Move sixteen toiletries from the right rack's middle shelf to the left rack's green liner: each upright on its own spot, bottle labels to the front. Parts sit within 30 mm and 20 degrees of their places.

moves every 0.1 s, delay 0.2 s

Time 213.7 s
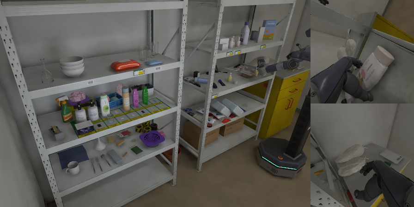C527 R923680900442578525538499592053t515513624i524581625m506581626r490540566l478539559e987702840 L837725904477587544412500453090t515506624i524401625m506401626r490460566l479461560e798685799

hold
hold
Lt500495500i500506500m500504500
hold
Lt500495500i500506500m500504500
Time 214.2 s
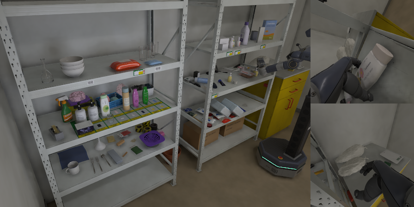C527 R923680900442578525538499592053t515513624i524581625m506581626r490540566l478539559e987702840 L837727905477587544412500453089t515505624i524401625m506401626r490460566l479461560e799686799

Lt500496500i500506500m500504500
Lt500495500i500506500m500505500
Lt500495500i500506500m500505500
Lt500496500i500499500m500505500
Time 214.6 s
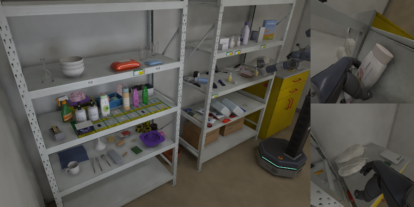C527 R923680900442578525538499592053t515513624i524581625m506581626r490540566l478539559e987702840 L837727905477587544412500453076t515499624i524410625m506406626r490460566l479461560e799686799

Lt500496500i500498500m500505500
Lt500501500m500505500
Lt500494500i500504500m500503499
Lt501478498i499513500m500510498r500500498l500500498
